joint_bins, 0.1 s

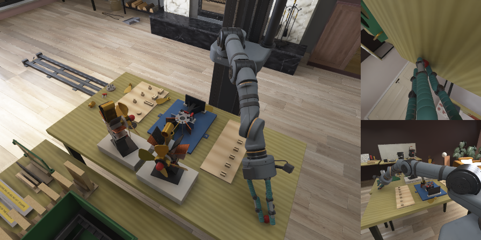R joints -12 -19 81 34 27 22 44, 813 463 23, 54 54 -64, -46 -45 -77, 28. Torso joints 711. Base. Camera 1177 339 745, -59 -35 -73, -52 85 1

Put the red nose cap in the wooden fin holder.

142 112 117 141 132 125 126 32 128 128 128 128
